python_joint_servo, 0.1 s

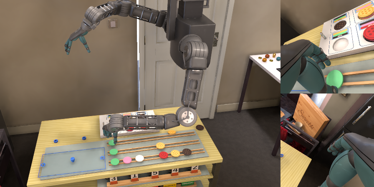R joints 107 18 -92 80 -108 79 -116, 637 -9 488, 0 0 -100, 100 0 0, 96, tips 15 -12 123, 21 106 124, 4 106 125, -13 107 122. L joints 9 30 -13 87 63 -70 -62, 494 262 49, 0 0 -100, -42 91 0, 50, tips 15 -14 124, 23 -79 125, 6 -80 125, -10 -40 66. Torso joints 565. Base. Camera 512 1425 1095, -13 -83 -54, -99 16 -1
right.servo_j([1.868, 0.316, -1.612, 1.398, -1.877, 1.372, -2.020])
right.gripper.move(0.096)
right.move_thumb(0.015, -0.012, 0.123)
right.move_index(0.021, 0.106, 0.124)
right.move_middle(0.004, 0.106, 0.125)
right.move_ring(-0.013, 0.107, 0.122)
left.servo_j([0.160, 0.525, -0.227, 1.513, 1.101, -1.222, -1.076])
left.gripper.move(0.050)
left.move_thumb(0.015, -0.014, 0.124)
left.move_index(0.023, -0.079, 0.125)
left.move_middle(0.006, -0.080, 0.125)
left.move_ring(-0.010, -0.040, 0.066)
torso.move(0.565)
base.move(0.000, 0.000, 0.000)

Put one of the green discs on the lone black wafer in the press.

left.servo_j([0.159, 0.512, -0.236, 1.472, 1.099, -1.195, -1.108])
left.move_thumb(0.015, -0.015, 0.124)
